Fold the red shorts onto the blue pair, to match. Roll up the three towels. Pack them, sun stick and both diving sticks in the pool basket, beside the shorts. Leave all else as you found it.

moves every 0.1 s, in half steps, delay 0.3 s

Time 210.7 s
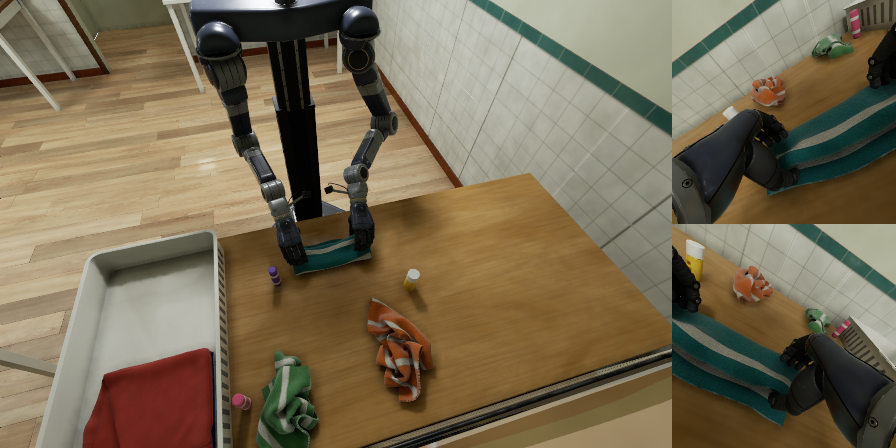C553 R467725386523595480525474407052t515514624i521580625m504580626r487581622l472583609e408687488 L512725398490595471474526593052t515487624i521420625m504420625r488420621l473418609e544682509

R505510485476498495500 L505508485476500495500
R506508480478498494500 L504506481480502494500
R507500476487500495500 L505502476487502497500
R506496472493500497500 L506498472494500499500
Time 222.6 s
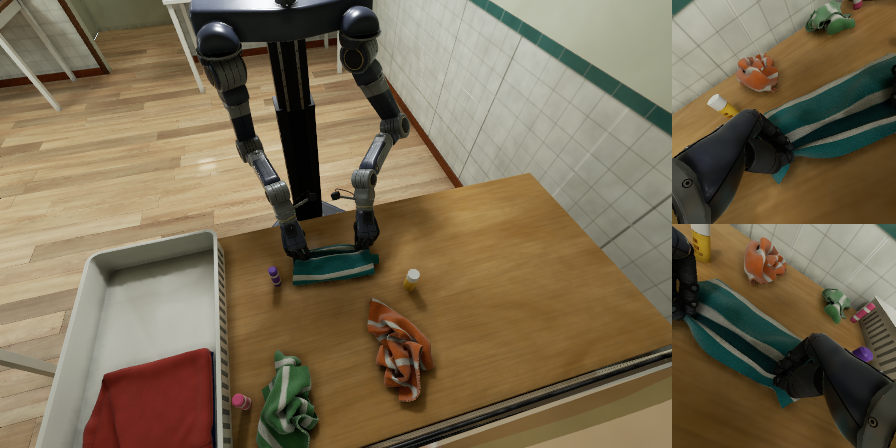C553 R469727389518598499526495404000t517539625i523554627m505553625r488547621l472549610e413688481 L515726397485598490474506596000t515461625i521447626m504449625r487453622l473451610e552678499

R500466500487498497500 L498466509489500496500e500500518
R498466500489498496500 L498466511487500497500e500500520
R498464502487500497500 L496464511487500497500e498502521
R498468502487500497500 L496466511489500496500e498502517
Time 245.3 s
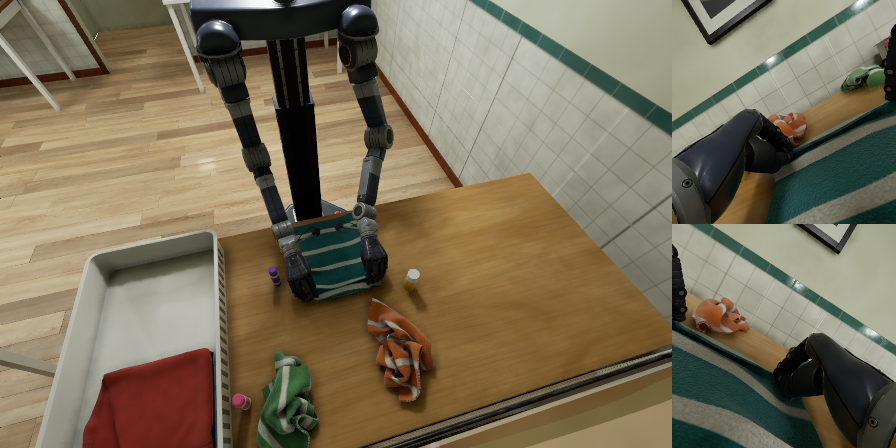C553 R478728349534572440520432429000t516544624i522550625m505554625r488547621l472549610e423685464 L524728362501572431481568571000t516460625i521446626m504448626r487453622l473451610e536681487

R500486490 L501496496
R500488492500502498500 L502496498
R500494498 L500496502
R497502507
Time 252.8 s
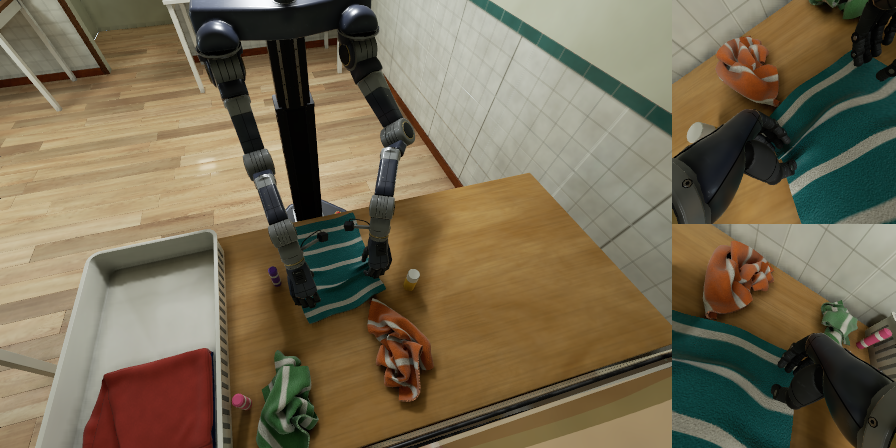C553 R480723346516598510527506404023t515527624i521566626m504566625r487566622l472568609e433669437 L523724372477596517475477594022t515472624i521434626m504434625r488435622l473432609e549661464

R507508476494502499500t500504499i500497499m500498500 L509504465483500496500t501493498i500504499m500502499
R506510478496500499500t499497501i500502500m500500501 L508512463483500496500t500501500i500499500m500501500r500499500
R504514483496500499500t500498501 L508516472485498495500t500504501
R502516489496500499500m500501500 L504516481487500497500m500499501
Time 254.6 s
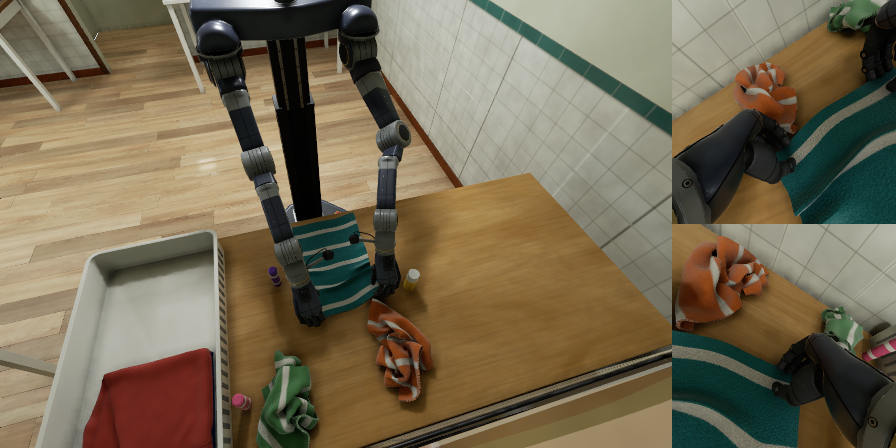C553 R483730336517598504526500403020t515529625i521564625m504564625r488565622l472566609e436659428 L528730357483598496474500596020t515470624i521436625m504436626r488435621l473434609e544660460

R499504504 L498502502
R501504504 L498502502
R501504504 L498502502
R499504504 L498504502
hold
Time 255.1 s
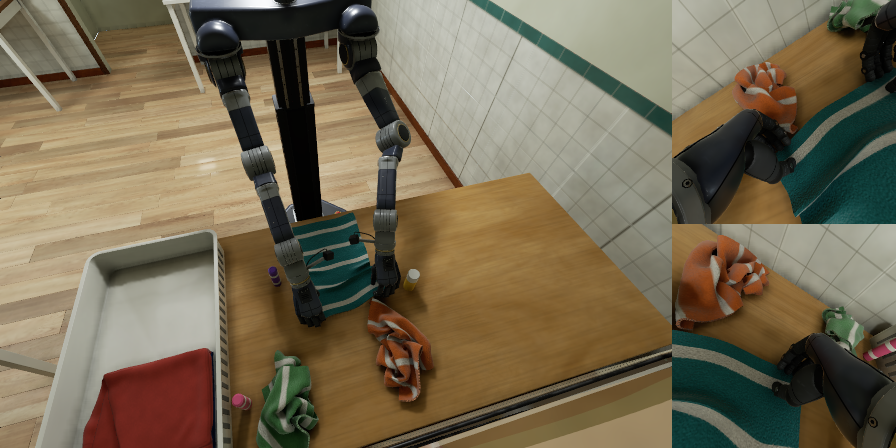C553 R484731336517598504526500403019t515529625i521564625m504564625r488565622l472566609e436658427 L528731357483598496474500596020t515470624i521436625m504436625r488435621l473434609e544660460

hold
Rt500505500i500497501m500497501r500496500l500495500 Lt500497500i500503500m500504500r500503500l500504500
Rt500506500i500496501m500496501r500495500l500494500 Lt500496500i500504500r500504500l500505500
R499504506t500506500i500495500r500495500l500494500 L499504504t500496500i500504500m500504500r500504500l500505500
Rt500506499i500493499m500495500r500495500l500494500 L499504504t500496500i500504500m500504500r500504500l500505500
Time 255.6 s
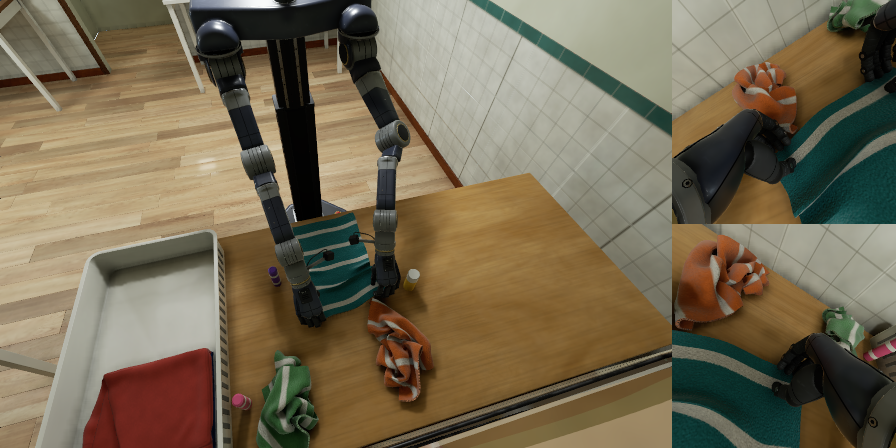C553 R484731335517599504526499403018t515530625i521563625m504563625r488563622l472565609e437657427 L528731357483598496474500597018t515470624i521436625m504437625r488436621l472434609e543660460

R498506509t500506499i500493499m500495500r500495500l500494500 Lt500496500i500504500r500504500l500505500
Rt500505500i500494500m500495500r500495500l501494500 L499504504i500504500m500504501r500504500l500505500
Rt500504500i500495500m500495500r500495500l501494500 L499506504t499495500i500504500m500504501r500504500l500505500
Rt500505500i500495500m500495500r500495500l500494500 Lt499495500i500505500m500504500r500504500l500505500
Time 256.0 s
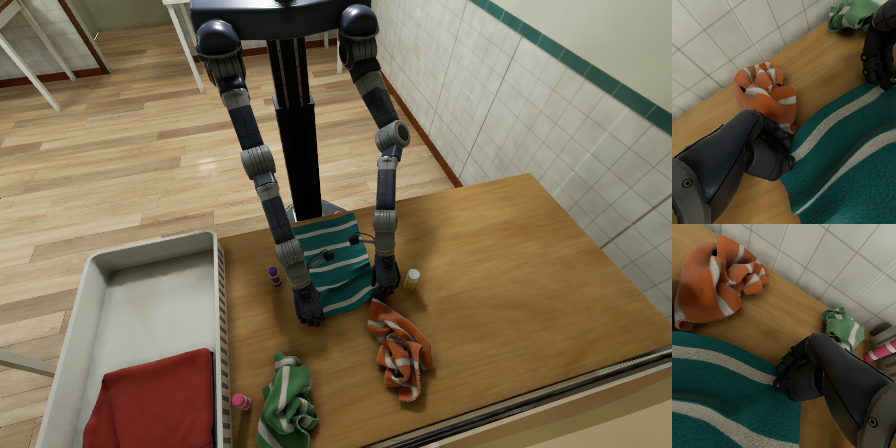C553 R484731335517598504526499403004t515537624i521556625m504557625r488557622l472557610e437657427 L528731356483598495474500597009t516466624i521442625m504442625r488441621l472441609e543660460

Rt500506500i500494499m500495500r500495500 Lt499494500i500505500m500505500r500504500l500505500
Rt500506499m500495500r500495500 Lt499493499i500505500m500501500r500504500l500505500
Rt500507499m500495500 Lt500497499i500506499r500505500
Rt501514494i499492497m500497498 L497506507t500495499m500501500r500505500
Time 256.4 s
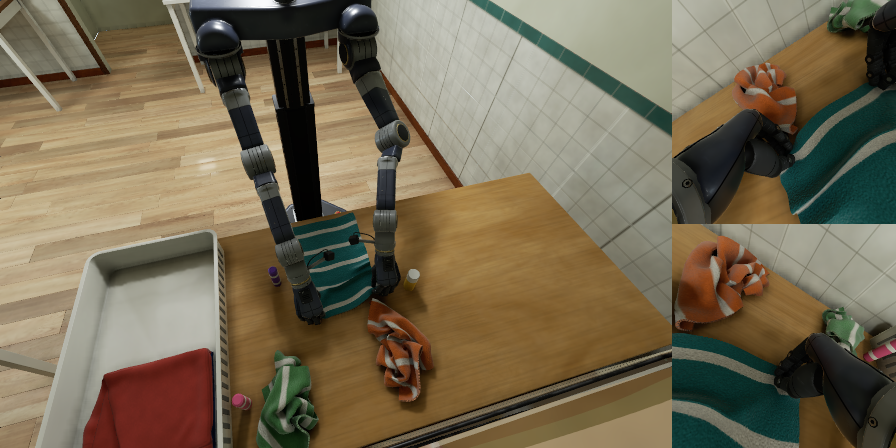C553 R484731335517598504526499403000t515540625i521551626m504551625r488550622l472550610e437657427 L528731356483598495474500597003t515464625i521446626m504446626r487446621l472448609e543660459

R495508507t503526489i499486494m500495497 Lt501483495i499507497m500505498r500504500
Rt505534483i498481491m501493495 L499506504t502472489i499512495m500508497
Lt503464483i498517492m501510495
Rt506532484
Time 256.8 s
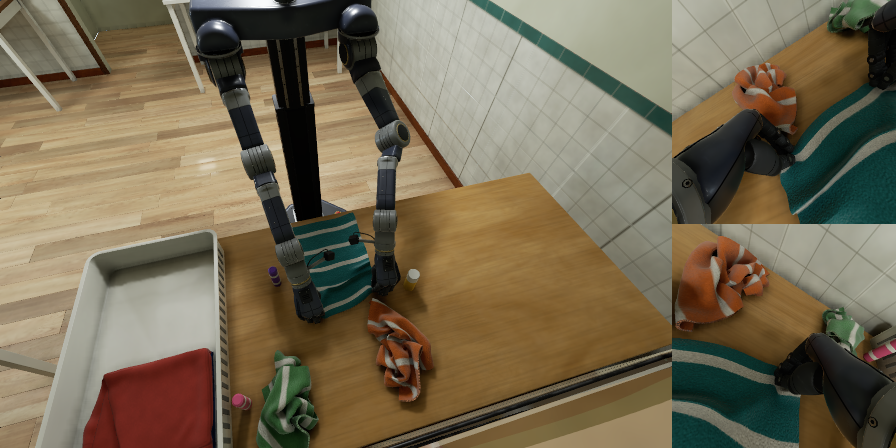C553 R484731335517598504526499404000t513543625i520549625m504548624r488547621l472549610e437657426 L528731356483598495474500597001t516464626i521449626m504446626r487452622l472451609e543660460

hold
L499508504
R497506507
L499506504
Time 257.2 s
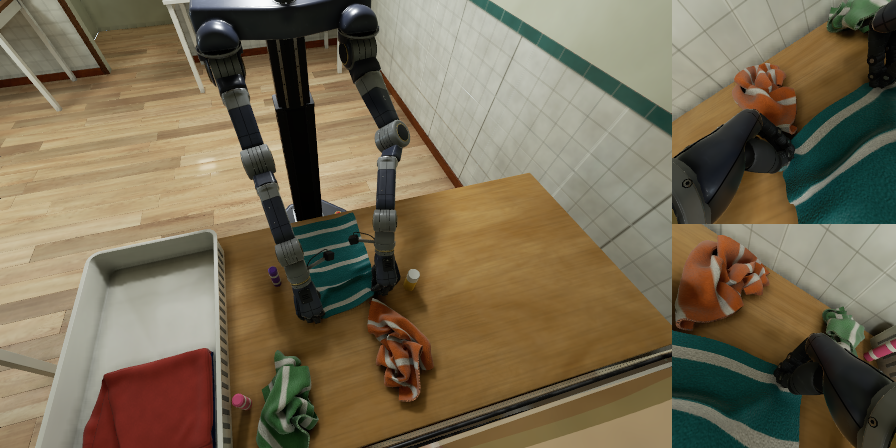C553 R484731336517598504526499403000t514545624i522549625m505549624r488547621l472549610e437657426 L528731356483598495474500597000t517457624i523451625m504446625r487453622l472451609e543660459

R497508507
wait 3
R495496505498500498500 L500496502498498498500
R492486508493500497500 L500486502493498497500
R490478508491500498500 L498480500489500498500
R490472510491500498500 L498474500489500498500
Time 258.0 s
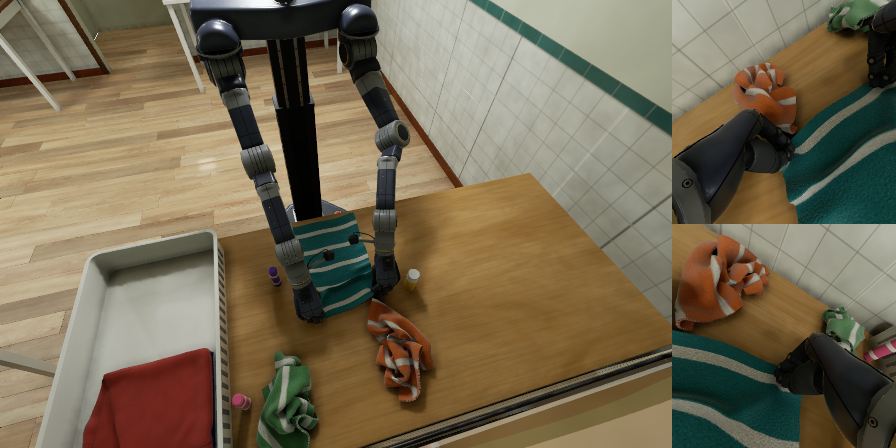C553 R484731336517598503526498404000t514545624i522550625m505549624r488546621l472549610e436659428 L528730356484599495473501596000t517457624i523451625m505446626r487453622l472451609e543661460

R490472510491498496500 L498472500489500496500
R490474508489498496500 L500474500487500497500
R490476508487500497500 L497476497487500497500
R488476511485500495500 L497476495487500495500
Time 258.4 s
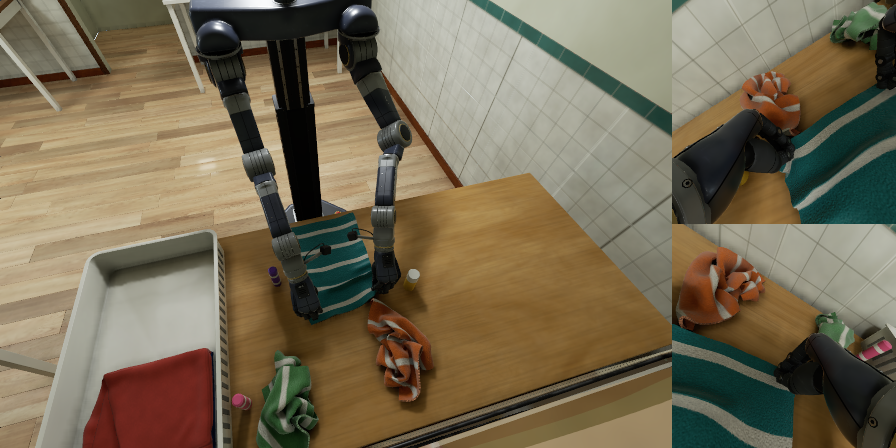C553 R482726337519598496527491404000t514545624i522550625m505549624r488547622l472549610e433667435 L528725356486598487473509596000t517457624i523450625m505446626r487453622l472451609e546663464

R488476511485500495500t502506498i499497499m499500500r500504500l501504500 L494478493485500495500
R488478511487500497500 L495478495485500497500m500511495
R492486508t502506498i499496498 L495484497
R497496505498500498500t501503498i500497499
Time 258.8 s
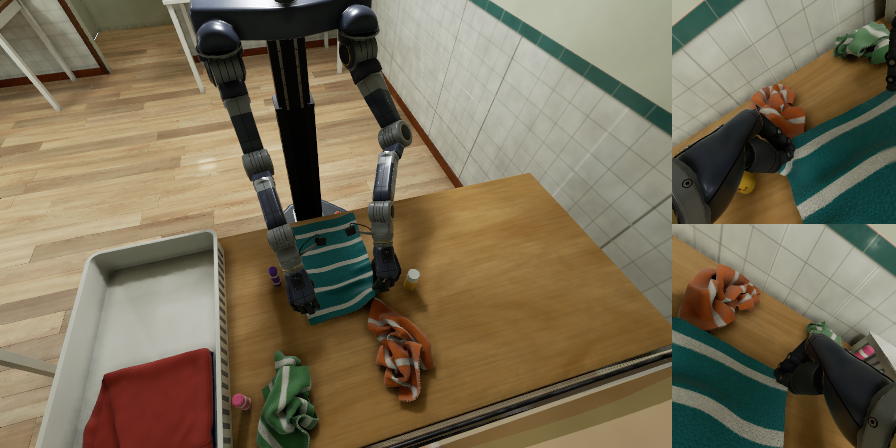C553 R480720338522596486526480406000t514545624i522551626m505549625r488548622l472550610e430674442 L528720354489597476474520594000t517457624i523450625m504445626r487453622l472451609e546665467

Rt501501499i500498499m500500501
hold
Rt500503499m500501500
Rm500500499
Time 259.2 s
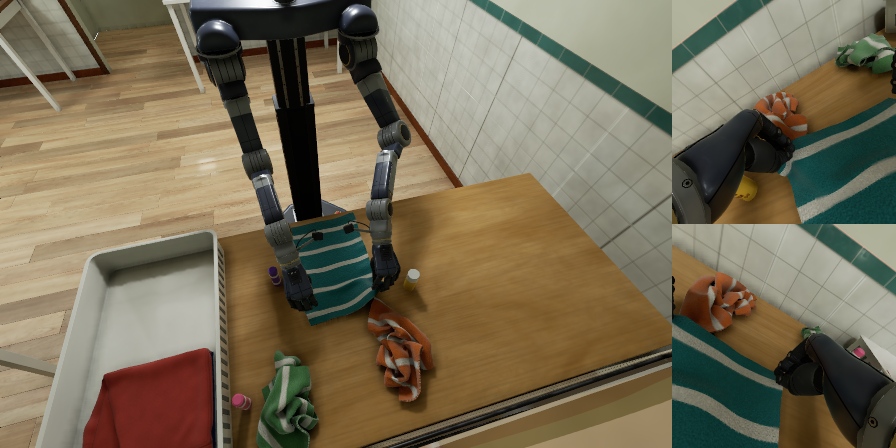C553 R479719339523596482526477406000t514543624i522552626m504550625r488551622l473553610e429676444 L528719353490596473474523594000t515455623i523450625m503445626r487453622l472451609e546666467

hold
R500498500i500497499
hold
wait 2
R496500509i500498499 L497506507t503473486
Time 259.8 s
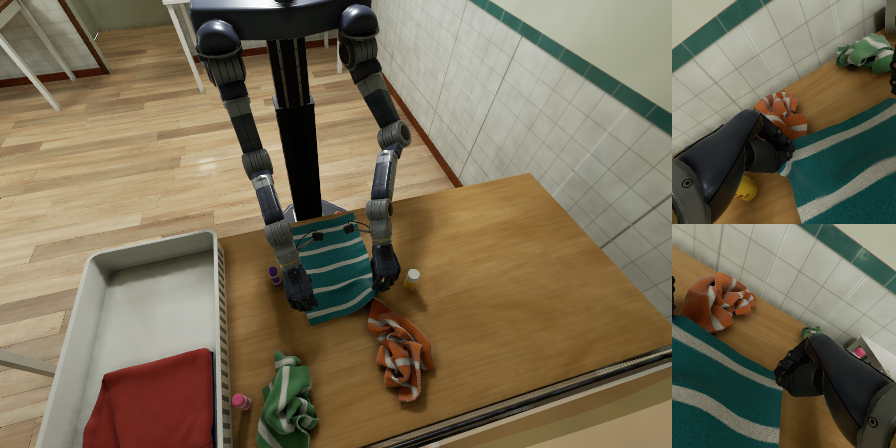C553 R479719338523596482526477406000t514543624i522552626m504550625r488551622l473553610e429675444 L528719353490596473474523594000t515455623i523450625m503445626r487453622l472451609e546666467

R496500517502500502500t500497500i500503501m500505501r500505501l499505500 L496512511502500502500t502484492i497508496m501505497r499494501l499494501
R494498520504502501500t500486500i501512501m500510501r500510500l497513500 L497514513504500501500t500505499i498493500m501493499r500488501l499484501
R494498520504500501500t500481500i500515500m499522503r500519500l499517500 L498512511t500520501i499484501m501487499r499479500l500477500
R496500517504500501500t500483500i499516500m500515500r500516500l501514500 L498514511504500501500t499523502i500485501m501488499r500485500l501484500e503496497
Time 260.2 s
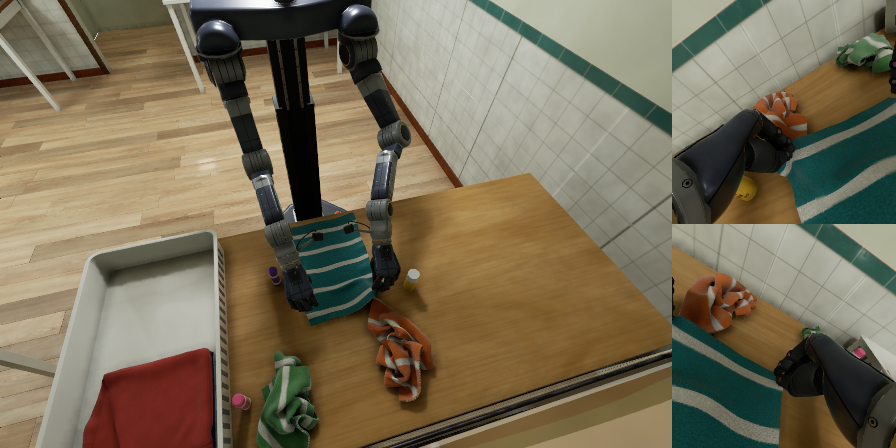C553 R478719340523596483526477406000t514543624i522552626m504550625r488551622l473553610e429676445 L527720353489596474474523594000t515455623i523450625m503445626r487453622l472451609e546666468

R496500517504500501500i499511499m500510499r500509500l501509500 L496514511504500501500i499486500m500489500r501492499l501493499e503496495
R496500519504500501500i499505499r500504500l501504500 L496512511504500501500t500507500m500495500r501494500l501497499
R496500517504500501500t501499500i499501499 L496512511
R496498511 L498508509r500497500
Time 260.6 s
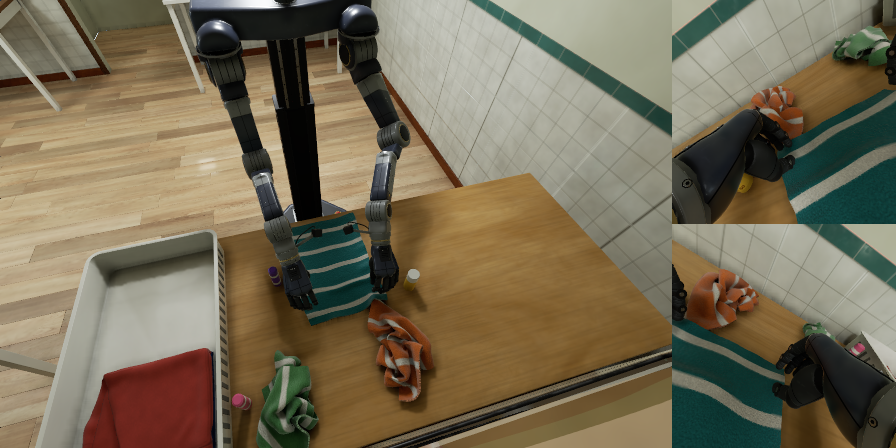C553 R477719343522596486526480405029t514524624i522569626m503569626r488570622l472571610e428678448 L527723356489597477474520594026t515474625i522434626m504433625r487433622l472429610e546666468

L499502504l500499500
hold
hold
hold
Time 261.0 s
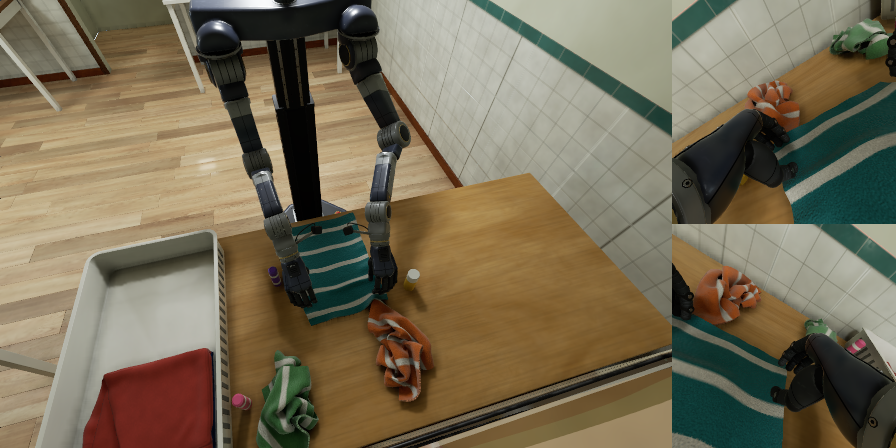C553 R477719346521597488526483405034t515522624i521571625m504571625r488572622l473573610e428679449 L526726357488597478474518595034t515478624i521429626m504429625r488428622l472427609e546667469

R494496518502500502500 L488480521504500501500
R491494535507500503500 L480464541509500502500
R489494543509500502500 L478464550509500502500
R487494544509500502500 L479472552509500502500
R487498546509500502500 L477484552511502502500e509508523
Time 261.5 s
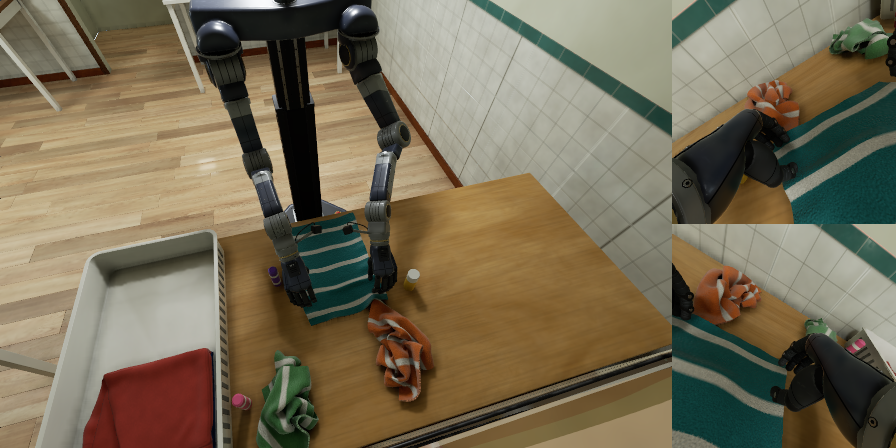C553 R476719348521597490526484405034t515522624i521571625m504571625r488572622l473573610e427680451 L525723360487597480474516595034t515478624i521429626m504429625r488429622l472427609e548668472

R488500548509500502500 L476492550511502502500
R487502552509500504500 L477500552511500504500
R488502556509500504500 L479502554509500504500
R486504558509500502500 L480504558509500502500
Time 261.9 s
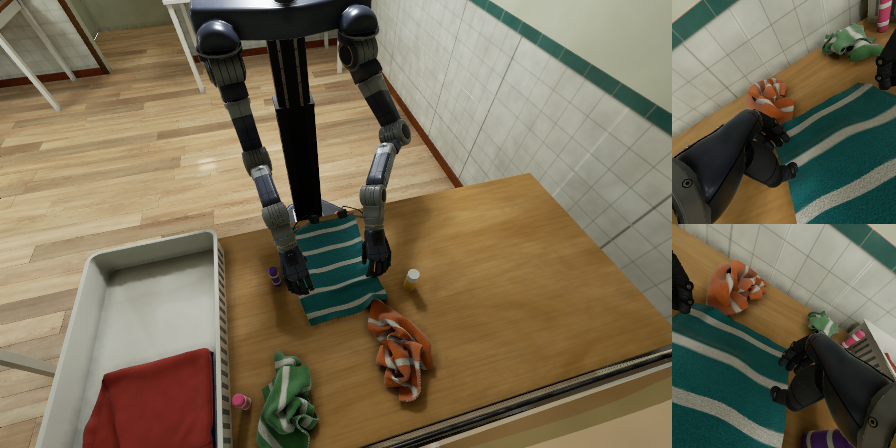C553 R473718358519598496526491404034t515522624i521571625m504571625r488572622l473573610e425683457 L520718371486598487474509596034t515478624i521429626m504429625r488429622l472427609e549671478

R486506556509500502500 L479506554509500502500
R491504535506500501500 L487504534506500501500
R496500511 L494502511e506496499
Le507494494
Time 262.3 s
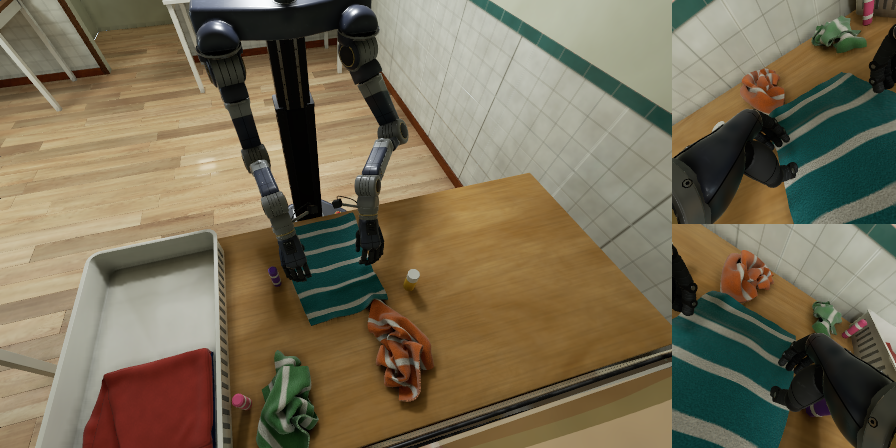C553 R470719371517599502526498403034t515522624i521571625m504571625r488572622l473573610e421686465 L515719383483598494473502596034t515478624i521429626m504429625r488429622l472427609e547676486

hold
hold
hold
B496500500
